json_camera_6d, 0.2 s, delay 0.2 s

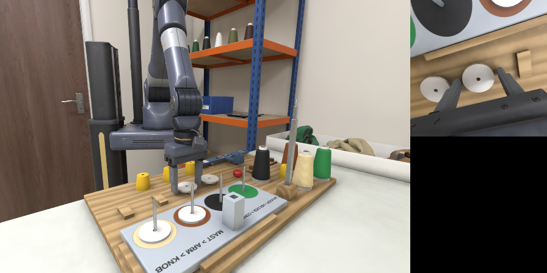R -51 132 553, -2 98 21, -76 12 -64, 69. Base. Camera 284, 2 -98 -21
{"arm": {"position": [-0.051, 0.132, 0.553], "rotation": [0.655, 0.172, -0.735, -0.755, 0.124, -0.644], "gripper": 0.069}, "base": [0.000, 0.000, 0.000]}

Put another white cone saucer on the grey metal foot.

{"arm": {"position": [-0.052, 0.132, 0.554], "rotation": [0.655, 0.172, -0.736, -0.755, 0.124, -0.644], "gripper": 0.052}, "base": [0.000, 0.000, 0.000]}
